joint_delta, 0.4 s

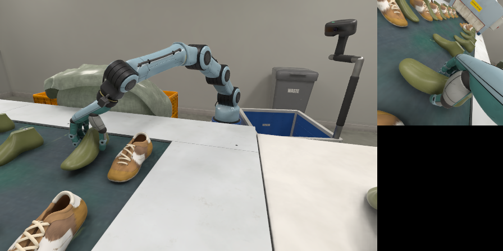R joints -59 50 6 45 -35 63 72, 813 739 36, 0 0 -100, 100 -2 0, 54, tips 18 17 148, 25 89 150, 5 89 149, -15 88 145, -33 85 130. Camera 464 1353 363, 3 -93 -37, -100 -4 2

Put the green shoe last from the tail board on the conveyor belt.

R506514493481487559564485t501532494i499481496m500491498r500496499l500500500
